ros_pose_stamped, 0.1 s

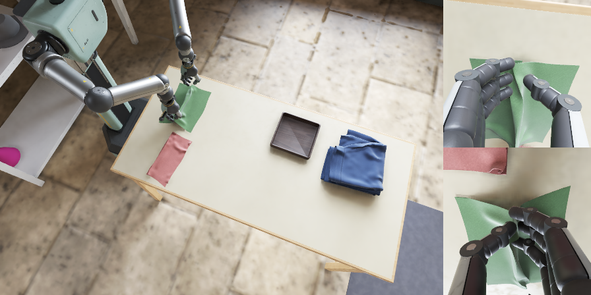R 538 -119 63, 0 -1 -100, -100 1 0, 0, tips 0 -10 144, 23 -1 144, 0 8 148, -23 -3 144. L 538 122 61, -1 0 -100, 100 0 -1, 13, tips 0 17 144, 23 -12 146, 0 -13 147, -23 -12 146. Base. Camera 1089 -707 1443, -16 34 -93, 93 36 -3
right_pose: {position: {x: 0.5381, y: -0.1190, z: 0.0630}, orientation: {x: 0.705, y: -0.710, z: 0.001, w: 0.003}}
right_gripper: {position: 0.0000}
right_thumb: {thumb_x: 0.0000, thumb_y: -0.0096, thumb_z: 0.1443}
right_index: {index_x: 0.0230, index_y: -0.0011, index_z: 0.1443}
right_middle: {middle_x: 0.0000, middle_y: 0.0077, middle_z: 0.1477}
right_ring: {ring_x: -0.0230, ring_y: -0.0034, ring_z: 0.1441}
left_pose: {position: {x: 0.5379, y: 0.1218, z: 0.0609}, orientation: {x: -0.708, y: -0.706, z: 0.007, w: 0.003}}
left_gripper: {position: 0.0129}
left_thumb: {thumb_x: 0.0000, thumb_y: 0.0175, thumb_z: 0.1443}
left_index: {index_x: 0.0230, index_y: -0.0123, index_z: 0.1464}
left_middle: {middle_x: 0.0000, middle_y: -0.0131, middle_z: 0.1468}
left_ring: {ring_x: -0.0230, ring_y: -0.0122, ring_z: 0.1463}
base: {forward: 0.0000, left: 0.0000, turn_left: 0.000}

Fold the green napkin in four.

right_pose: {position: {x: 0.5380, y: -0.1191, z: 0.0628}, orientation: {x: 0.705, y: -0.709, z: 0.000, w: 0.003}}
right_thumb: {thumb_x: 0.0000, thumb_y: -0.0012, thumb_z: 0.1406}
right_index: {index_x: 0.0230, index_y: -0.0012, index_z: 0.1443}
right_middle: {middle_x: 0.0000, middle_y: -0.0020, middle_z: 0.1440}
right_ring: {ring_x: -0.0230, ring_y: -0.0038, ring_z: 0.1439}
left_pose: {position: {x: 0.5382, y: 0.1168, z: 0.0590}, orientation: {x: -0.707, y: -0.707, z: 0.007, w: 0.003}}
left_gripper: {position: 0.0433}
left_thumb: {thumb_x: 0.0000, thumb_y: 0.0329, thumb_z: 0.1447}
left_index: {index_x: 0.0230, index_y: -0.0313, index_z: 0.1473}
left_middle: {middle_x: 0.0000, middle_y: -0.0291, middle_z: 0.1468}
left_ring: {ring_x: -0.0230, ring_y: -0.0312, ring_z: 0.1473}
